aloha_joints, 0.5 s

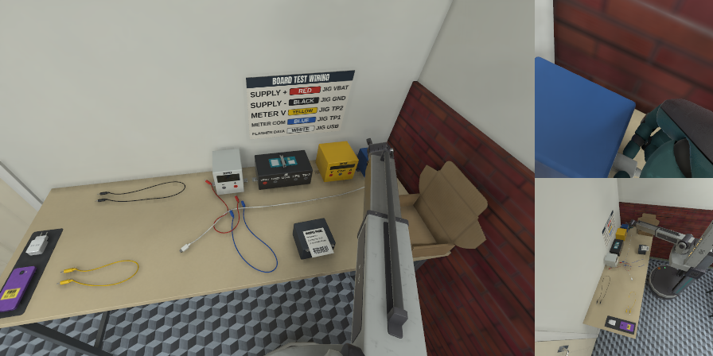R joints 19 80 288 -24 -55 79, 846 -325 35, 27 17 -95, 13 -98 -14, 0, tips 17 33 105, 18 62 105, 7 33 70, -8 29 65, -18 31 56. Torso joints 688. Base. Head 0 46. Camera 35 170 849, 69 0 -72, 0 -100 0
[0.339, 1.398, 0.288, -0.414, -0.968, 1.382, 0.00, 0.017, 0.033, 0.105, 0.018, 0.062, 0.105, 0.007, 0.033, 0.070, -0.008, 0.029, 0.065, -0.018, 0.031, 0.056, 0.688, 0.000, 0.000, 0.000, 0.000, 0.804]

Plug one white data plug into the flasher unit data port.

[0.339, 1.399, 0.288, -0.413, -0.969, 1.381, 0.05, 0.017, 0.030, 0.104, 0.017, 0.065, 0.104, 0.007, 0.034, 0.076, -0.008, 0.029, 0.068, -0.017, 0.031, 0.060, 0.688, 0.000, 0.000, 0.000, -0.002, 0.804]
